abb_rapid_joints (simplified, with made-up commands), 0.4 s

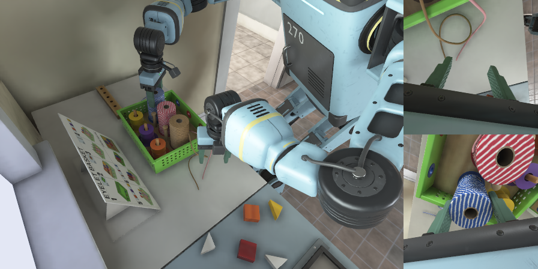R joints 99 22 -88 80 75 -83 -93, 555 -104 801, 1 1 -100, 48 88 1, 63. L joints 93 41 -94 114 65 -80 -26, 416 170 760, 1 1 -100, -98 19 -1, 65. Torso joints 411. Base. Camera 587 546 1327, -21 -63 -75, -97 25 6
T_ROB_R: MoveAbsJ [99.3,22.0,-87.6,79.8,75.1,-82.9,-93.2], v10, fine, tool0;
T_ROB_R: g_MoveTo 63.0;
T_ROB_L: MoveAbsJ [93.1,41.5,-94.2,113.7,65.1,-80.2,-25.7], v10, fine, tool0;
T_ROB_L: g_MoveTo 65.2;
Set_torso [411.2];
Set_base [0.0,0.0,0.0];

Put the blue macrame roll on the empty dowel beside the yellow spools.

T_ROB_R: MoveAbsJ [98.5,21.6,-87.8,78.9,74.5,-82.1,-93.5], v30, fine, tool0;
T_ROB_R: g_MoveTo 78.0;
T_ROB_L: MoveAbsJ [92.4,37.7,-96.7,107.3,64.1,-76.3,-43.0], v100, fine, tool0;
T_ROB_L: g_MoveTo 55.2;
